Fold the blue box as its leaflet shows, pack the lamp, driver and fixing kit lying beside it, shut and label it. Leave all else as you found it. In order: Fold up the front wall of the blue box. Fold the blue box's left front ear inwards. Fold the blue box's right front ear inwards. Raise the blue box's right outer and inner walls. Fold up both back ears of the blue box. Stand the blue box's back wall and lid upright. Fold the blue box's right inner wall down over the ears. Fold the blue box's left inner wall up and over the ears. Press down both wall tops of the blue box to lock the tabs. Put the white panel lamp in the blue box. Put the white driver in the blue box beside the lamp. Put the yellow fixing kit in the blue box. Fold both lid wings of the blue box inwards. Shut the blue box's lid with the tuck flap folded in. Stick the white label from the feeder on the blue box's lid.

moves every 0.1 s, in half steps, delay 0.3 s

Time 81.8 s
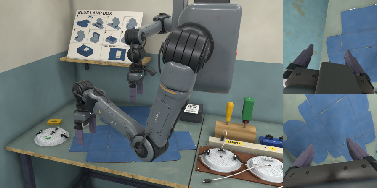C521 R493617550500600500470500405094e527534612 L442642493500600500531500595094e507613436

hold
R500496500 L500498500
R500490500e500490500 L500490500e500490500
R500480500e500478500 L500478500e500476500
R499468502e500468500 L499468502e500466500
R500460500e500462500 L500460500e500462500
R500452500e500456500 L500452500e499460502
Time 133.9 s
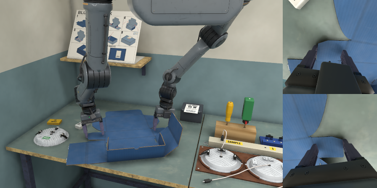C521 R527665559482598497597518516072e586538545 L441664542519598503597481517071e461563471

R460462492 L539470504
R455472490499500502500 L541476504500500500500
R450480491502500483500 L543482505497500519500
R447486491506500466500 L546486508494500534500
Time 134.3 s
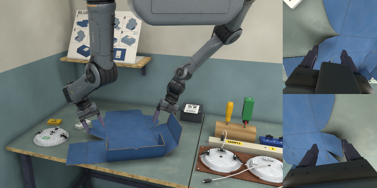C521 R523656558462592494591538515070e597535547 L445656542538592507591461516070e466563476

R444490491506500460500 L552490511493500539500
R444494491505500467472 L553494509495500533473
R457498495502500494500 L544500507500500506500
R471504494497500521470 L533504505504500477471
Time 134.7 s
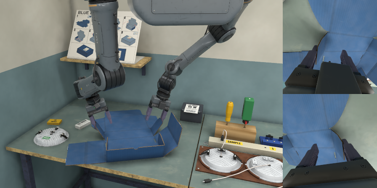C521 R513652556478597496596522516070e579533548 L455652544521598503596479516069e469564464

R480514496494500534500 L534516506507500461500
R470522495494500537500 L533526505507500461500
R466532494495500533500 L531534503506502468500
R470540495496500523500 L529540504504502477500
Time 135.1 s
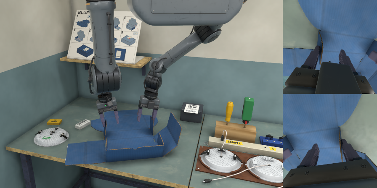C521 R504653555477597496596524516052e576535546 L464653546523597504596477517045e474564466

R477540496499500513500 L524538503501500487500
R486534498499500507500 L514532502500500494500
R494520498 L507520501
hold
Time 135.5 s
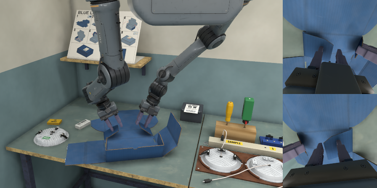C521 R498660554457590492589544515040e573542539 L470660547543590507589456515040e473563475

hold
hold
hold
hold
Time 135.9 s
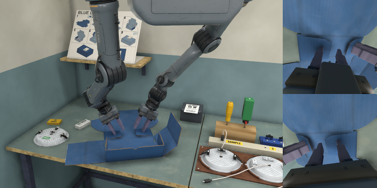C521 R496664553455589492588545515040e570543536 L472663547544589507588455515039e472563477

hold
R504472501502500491503 L494474498501500508503
R514444502504500480504 L484444497499500520505
R532432506505502473500e530450557 L471434496495500527500
R544432504505500467516e521448552 L456432493494500532516
R562420493505500467500e536448550 L442420481497500531500
R569414478504500471505e547450543 L439414473498504527515
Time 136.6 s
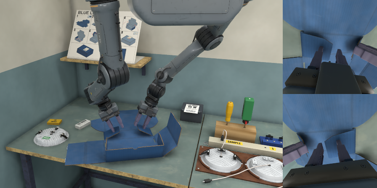C521 R499656554464593494592536516040e576537545 L469656546535593506592464515040e476563468

R543444466503500481500 L460444482500528518500
R503482460502500489504 L481482497502554510506
R484500454499500492500 L489500501502566507500
R483502456500500494503 L493502502503568505506
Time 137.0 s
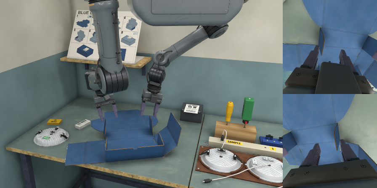C521 R511639551485599498597515517059e583527553 L458639542514599503598485512062e473564458

R484502457501500493500 L496502502503568505500
R484502454501500493504 L495504503503568505506
R483502456500500494500 L492504503503568505500
R486502456500500494503 L495502503505568504506
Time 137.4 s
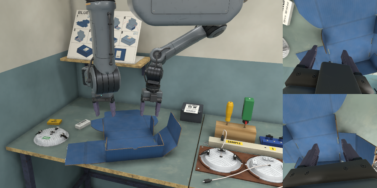C521 R509639541491600499598509516066e577530550 L456639542509600499593491463074e465564461

R486502456501500493500 L496502502505568504500
R484502460502500494500 L496502502503562505500
R490500475e494524476 L496502502502536504500
R497500492e522540469 L500502500500512500500
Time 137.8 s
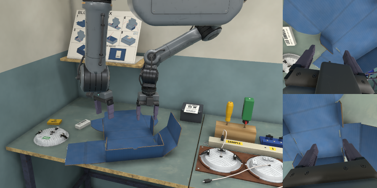C521 R505639531495600499599505516073e570533547 L454639543505600498561496421086e455563463

Re531548461
Re531546458
Re527542457
Re522542453 L499500502
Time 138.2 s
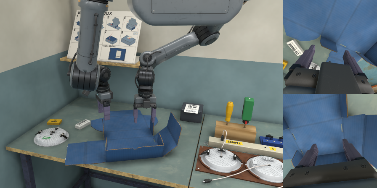C521 R503639527497600500599503516073e573540540 L454640543502600498541498409086e452563463

Re520540449
Re517536446
Re515534447
Re513532445
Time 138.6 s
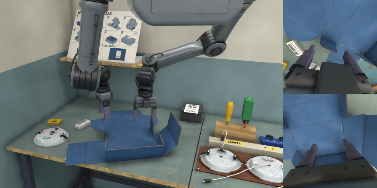C521 R503639527497600500599503517073e578550530 L454640543502600498541498409086e452563464

Re512528444
R500500497500500500503e508524446 L500500500500502500506
R494502482500500497500e497518458 L499502502503526503500
R488504465501500496500 L496502502505550504500
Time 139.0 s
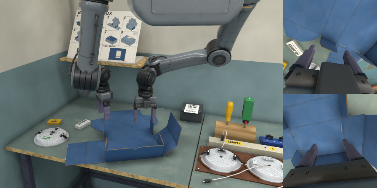C521 R503639527498600500599503517073e581557518 L454640543502600498542498409086e452563464

R476522448503500497500 L494500500503540503500
R476546437
R482566442 L503502500500502500500
R484578457
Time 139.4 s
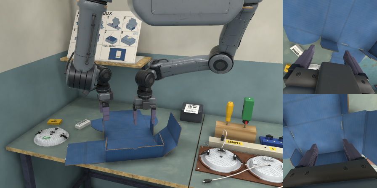C521 R501640522499600500599501517076e579559511 L453640543500600500520500402092e445562464

R490586478
R497586492
R501568498 L501500498
R500542500
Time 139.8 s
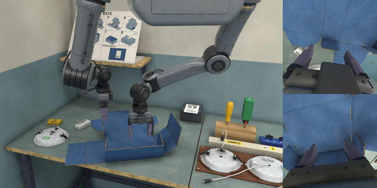C521 R497656510500600500599500517076e571558510 L453640543500600500517500401092e445561464

R499524502
R500516500e492500488
R502516501e495502488
hold
